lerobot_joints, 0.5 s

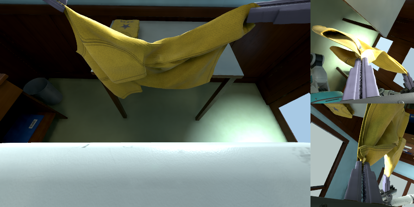R joints 20 56 23 128 -71 73 -29, 410 -204 1146, 50 82 -28, -86 44 -26, 4. L joints 122 67 -89 103 136 -80 -98, 419 188 1161, 15 -68 -71, 56 -54 63, 2. Torso joints 304. Base. Head 0 60. Camera 136 0 1256, 50 0 -87, 0 -100 0
{"right_j1.pos": 20.0, "right_j2.pos": 56.1, "right_j3.pos": 22.6, "right_j4.pos": 128.4, "right_j5.pos": -70.5, "right_j6.pos": 72.9, "right_j7.pos": -29.3, "right_grip.pos": 3, "left_j1.pos": 122.3, "left_j2.pos": 67.4, "left_j3.pos": -88.6, "left_j4.pos": 102.5, "left_j5.pos": 135.8, "left_j6.pos": -80.2, "left_j7.pos": -97.8, "left_grip.pos": 2, "t1.pos": 304.2, "forward.pos": 0.0, "left.pos": 0.0, "turn_left.pos": 0.0, "pan.pos": -0.1, "tilt.pos": 60.1}

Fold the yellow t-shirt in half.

{"right_j1.pos": 20.1, "right_j2.pos": 55.9, "right_j3.pos": 30.7, "right_j4.pos": 129.3, "right_j5.pos": -64.5, "right_j6.pos": 80.3, "right_j7.pos": -37.5, "right_grip.pos": 0, "left_j1.pos": 122.5, "left_j2.pos": 72.0, "left_j3.pos": -85.9, "left_j4.pos": 104.4, "left_j5.pos": 140.4, "left_j6.pos": -86.2, "left_j7.pos": -98.7, "left_grip.pos": 0, "t1.pos": 304.2, "forward.pos": 0.1, "left.pos": 0.0, "turn_left.pos": 0.0, "pan.pos": -0.1, "tilt.pos": 60.1}
